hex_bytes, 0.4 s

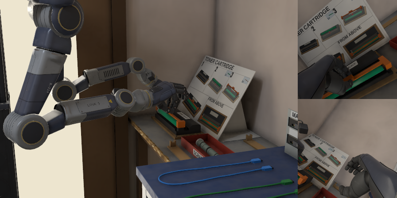R 88 371 1337, 58 64 51, 55 -76 34, 45, tips 15 17 125, 21 77 125, 4 77 125, -13 77 122, -28 79 109. L 86 476 1615, 15 99 -3, -94 13 -31, 7, tips 15 -36 124, 20 -57 126, 4 -58 125, -13 -58 122, -28 -54 109. Base. Camera 557, 0 26 97, 100 1 0

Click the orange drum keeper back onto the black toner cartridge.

80580580F80080080088C8008008008008008008008008008008008008008008008087EE7B37F67FD801FFF800800800800800800800800800800800800800800800800800800
